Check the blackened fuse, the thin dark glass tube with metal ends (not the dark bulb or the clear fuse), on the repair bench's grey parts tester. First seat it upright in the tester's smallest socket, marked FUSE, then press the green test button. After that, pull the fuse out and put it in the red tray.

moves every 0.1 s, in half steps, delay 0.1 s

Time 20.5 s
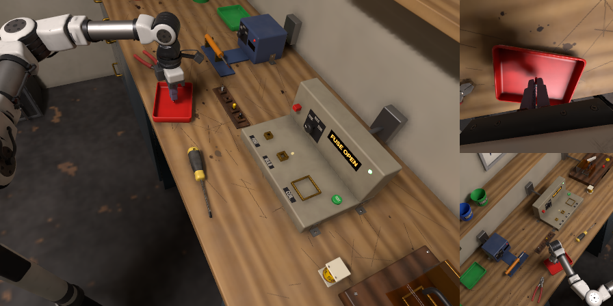C553 R469665425499600500543500410005e380617418

hold
hold
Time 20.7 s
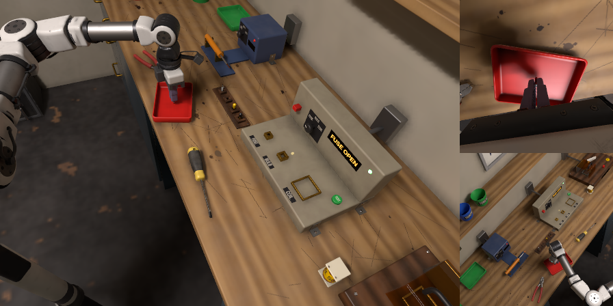C553 R469665425500600500543500410005e380617418

R500502500500500500535
hold
hold
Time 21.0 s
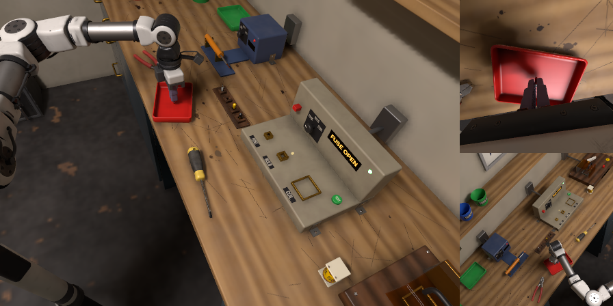C553 R469665425500600500543500410005e380617418

hold
hold
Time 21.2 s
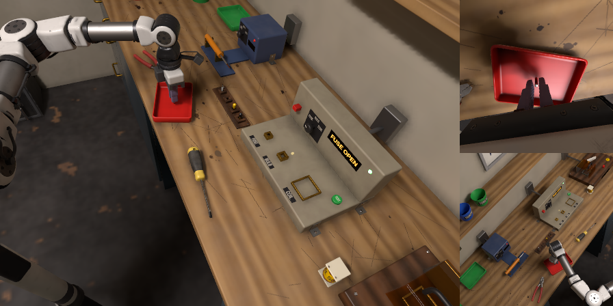C553 R469665425499600500543500410019e380617418

hold
hold
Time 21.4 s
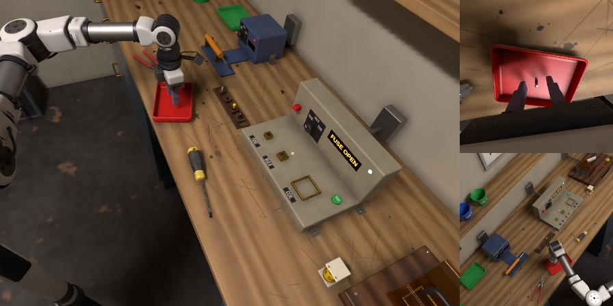C553 R469666425500600500543500410040e380617418

hold
R500488500
R500466500
